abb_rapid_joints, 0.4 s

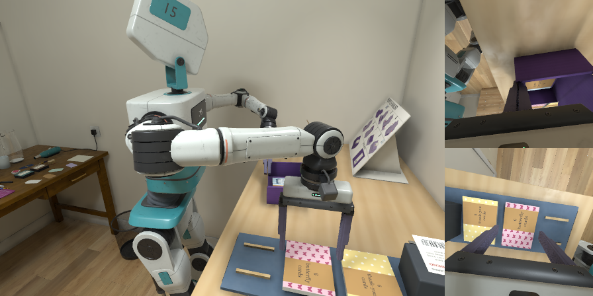R joints 116 60 -118 88 -77 86 -59, 487 -397 77, 0 0 -100, -99 13 0, 111. L joints 86 54 -93 118 -73 49 -35, 393 50 49, -1 -66 -75, 100 -1 0, 3. Torso joints 390. Base. Camera 383 -880 498, -17 92 -35, 99 16 -4
T_ROB_R: MoveAbsJ [116.2,60.2,-117.5,87.7,-77.0,86.3,-58.6], vmax, fine, tool0;
T_ROB_R: g_MoveTo 111.3;
T_ROB_L: MoveAbsJ [85.7,54.3,-93.0,118.3,-72.7,49.4,-35.3], vmax, fine, tool0;
T_ROB_L: g_MoveTo 2.6;
Set_torso [390.0];
Set_base [0.0,0.0,0.0];

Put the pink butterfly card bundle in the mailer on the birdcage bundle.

T_ROB_R: MoveAbsJ [114.4,60.6,-117.9,88.2,-78.0,84.2,-58.4], vmax, fine, tool0;
T_ROB_L: MoveAbsJ [85.5,54.4,-92.9,118.2,-72.3,49.2,-35.8], vmax, fine, tool0;
T_ROB_L: g_MoveTo 0.0;
Set_base [0.0,-0.1,0.0];
